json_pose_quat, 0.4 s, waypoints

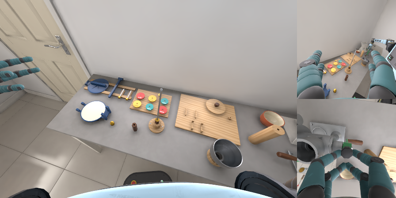R 188 -742 986, -1 -3 -100, 21 98 -3, 19, tips 18 -17 130, 19 19 130, -19 3 130, -19 -6 130. L 412 346 1231, 34 -94 -7, -90 -34 26, 112, tips 19 66 131, 19 -66 131, -19 -66 131, -19 66 131. Base. Camera 127 -6 1442, 61 -4 -79, -7 -100 0
{"right": {"position": [0.188, -0.742, 0.986], "rotation": [0.002, -0.106, -0.994, 0.016], "gripper": 0.019, "thumb": [0.018, -0.017, 0.130], "index": [0.019, 0.019, 0.130], "middle": [-0.019, 0.003, 0.130], "ring": [-0.019, -0.006, 0.130]}, "left": {"position": [0.412, 0.346, 1.231], "rotation": [0.461, 0.649, -0.339, 0.502], "gripper": 0.112, "thumb": [0.019, 0.066, 0.131], "index": [0.019, -0.066, 0.131], "middle": [-0.019, -0.066, 0.131], "ring": [-0.019, 0.066, 0.131]}, "base": [0.000, 0.000, 0.000]}

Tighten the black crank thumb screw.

{"right": {"position": [0.187, -0.741, 0.987], "rotation": [0.003, -0.110, -0.994, 0.017], "gripper": 0.012, "thumb": [0.018, -0.018, 0.130], "index": [0.019, 0.020, 0.130], "middle": [-0.019, 0.004, 0.130], "ring": [-0.019, -0.007, 0.130]}, "left": {"rotation": [0.461, 0.648, -0.339, 0.502]}}
